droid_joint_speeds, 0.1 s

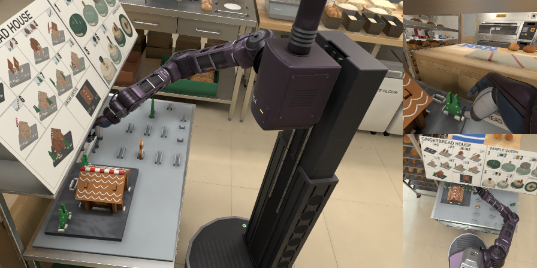R joints 51 39 -69 83 33 -31 82, 623 -104 92, 22 57 -79, 97 -23 10, 12, tips 13 22 105, 13 57 105, 5 36 62, -9 34 55, -18 33 49. Torso joints 738. Base. Camera 520 744 855, -23 -74 -63, -97 21 11

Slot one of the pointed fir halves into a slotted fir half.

[-0.42, 0.69, 0.21, 0.40, 0.06, 0.74, 0.19, 0.80, 0.000, 0.000, 0.000, 0.000, 0.000, 0.000, 0.000, 0.000, 0.000, 0.000, 0.000, 0.000, 0.000, 0.000, 0.000, 0.001, 0.000, 0.000, 0.00]
